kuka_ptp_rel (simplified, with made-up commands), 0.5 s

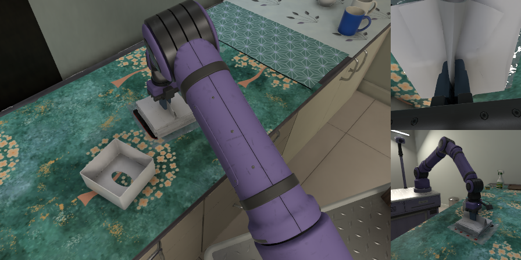R joints 77 60 -15 75 18 47 -22, 294 -812 904, 0 1 -100, -97 -26 0, 3. Camera 437 -74 1619, -21 -62 -76, -95 33 0

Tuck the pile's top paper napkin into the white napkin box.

PTP_REL {A1 -0.35, A2 -2.40, A3 -0.44, A4 0.70, A5 -0.44, A6 1.72, A7 0.26}
GRIP(0.8)
